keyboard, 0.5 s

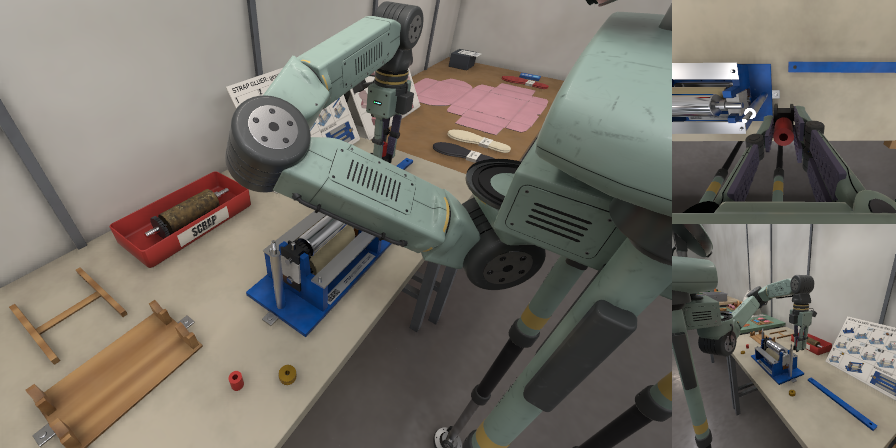R 112 378 698, 0 100 1, 60 0 80, 23. Base. Camera 1385, 2 65 76, 100 -3 0

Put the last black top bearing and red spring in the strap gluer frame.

> a51 f24 s70 x10
